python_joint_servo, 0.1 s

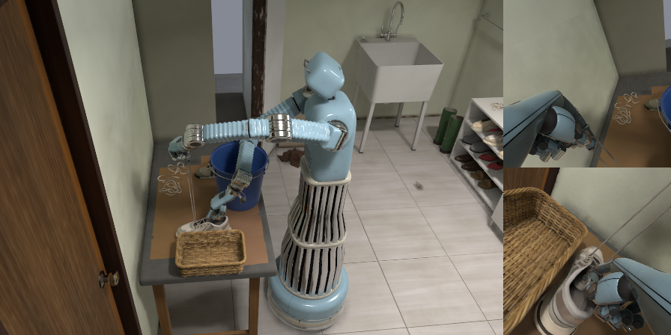R joints 66 7 -80 70 35 -75 88, 498 134 91, -33 1 -95, 94 -5 -33, 0, tips 34 119 86, 31 166 128, 6 63 69, -9 58 63, -21 58 57. L joints 115 54 -127 58 -8 56 133, 633 149 455, -24 -4 -97, -66 73 14, 0, tips 16 -85 124, 18 -93 128, 6 -70 80, -10 -65 57, -22 -62 51. Torso joints 493. Camera 526 1556 1477, -9 -79 -61, -99 10 1
right.servo_j([1.156, 0.117, -1.393, 1.227, 0.615, -1.314, 1.532])
right.gripper.move(0.000)
right.move_thumb(0.034, 0.119, 0.086)
right.move_index(0.031, 0.166, 0.128)
right.move_middle(0.006, 0.063, 0.069)
right.move_ring(-0.009, 0.058, 0.063)
right.move_little(-0.021, 0.058, 0.057)
left.servo_j([2.014, 0.947, -2.210, 1.006, -0.140, 0.971, 2.330])
left.gripper.move(0.000)
left.move_thumb(0.016, -0.085, 0.124)
left.move_index(0.018, -0.093, 0.128)
left.move_middle(0.006, -0.070, 0.080)
left.move_ring(-0.010, -0.065, 0.057)
left.move_little(-0.022, -0.062, 0.051)
torso.move(0.493)

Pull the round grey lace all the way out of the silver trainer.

right.servo_j([1.156, 0.100, -1.383, 1.169, 0.667, -1.296, 1.477])
right.move_thumb(0.035, 0.119, 0.087)
right.move_index(0.034, 0.169, 0.126)
right.move_middle(0.006, 0.063, 0.068)
left.servo_j([2.005, 0.939, -2.206, 0.983, -0.137, 0.985, 2.326])
left.move_thumb(0.019, -0.105, 0.115)
left.move_index(0.022, -0.071, 0.119)
left.move_middle(0.007, -0.070, 0.076)
left.move_little(-0.021, -0.062, 0.051)
